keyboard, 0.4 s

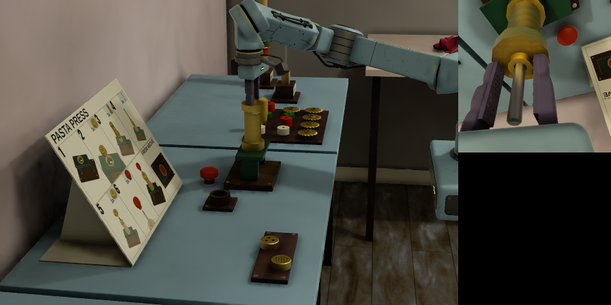R 40 514 1780, 0 100 0, -39 0 -92, 31. Camera 727, -1 34 94, 100 2 0

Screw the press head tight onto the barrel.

> d2 f1 w1 q5 x31
